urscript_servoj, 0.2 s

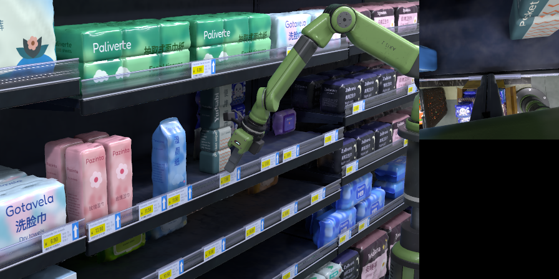R joints -52 56 88 134 -26 -85, 401 389 38, 46 9 -88, 17 -98 -1, 0. Camera -641 1851 572, 58 -78 -24, -80 -60 1
servoj([-0.9000, 0.9716, 1.5348, 2.3432, -0.4616, -1.4844])
rq_move(255)

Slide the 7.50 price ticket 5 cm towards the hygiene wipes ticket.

servoj([-0.8875, 0.9657, 1.5605, 2.3041, -0.4455, -1.4604])
rq_move(254)
